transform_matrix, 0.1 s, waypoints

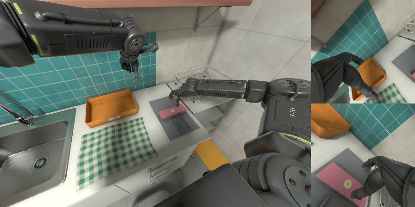R 530 -337 120, 0 0 -100, 100 1 0, 69, tips 12 -1 104, 20 80 105, 5 80 105, -8 34 55, -18 33 50. L 558 -113 348, 0 0 -100, -100 0 0, 81, tips 13 11 103, 20 -89 104, 6 -90 105, -8 -34 56, -18 -33 50. Base. Camera 129 -35 587, 65 -28 -70, -39 -92 0
right matrix: -0.011 1.000 0.001 0.530 1.000 0.011 -0.002 -0.337 -0.002 0.001 -1.000 0.120; gripper: 0.069; thumb: 0.012 -0.001 0.104; index: 0.020 0.080 0.105; middle: 0.005 0.080 0.105; ring: -0.008 0.034 0.055; little: -0.018 0.033 0.050
left matrix: 0.000 -1.000 -0.003 0.558 -1.000 0.000 0.002 -0.113 -0.002 0.003 -1.000 0.348; gripper: 0.081; thumb: 0.013 0.011 0.103; index: 0.020 -0.089 0.104; middle: 0.006 -0.090 0.105; ring: -0.008 -0.034 0.056; little: -0.018 -0.033 0.050
base: 0.000 0.000 0.000

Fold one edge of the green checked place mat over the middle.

right matrix: -0.011 1.000 0.003 0.530 1.000 0.011 0.001 -0.336 0.001 0.003 -1.000 0.130; thumb: 0.013 -0.003 0.104; ring: -0.008 0.034 0.054
left matrix: -0.001 -1.000 -0.001 0.558 -1.000 0.001 0.001 -0.113 -0.001 0.001 -1.000 0.348; thumb: 0.013 0.010 0.103; little: -0.017 -0.033 0.051
base: -0.001 0.000 0.000
